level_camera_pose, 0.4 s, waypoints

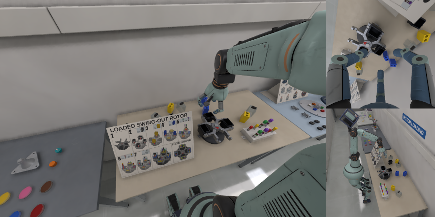R 243 395 397, 12 98 18, -33 -13 93, 68, tips 0 -42 147, 36 21 146, -36 21 147. Base. Camera 683, 0 73 69, 100 0 0
R561599349512598518467487593068t500500500i500500500m500500500 B500500500

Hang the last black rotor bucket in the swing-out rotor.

R550594355516598513496487599068t500501500m501500500
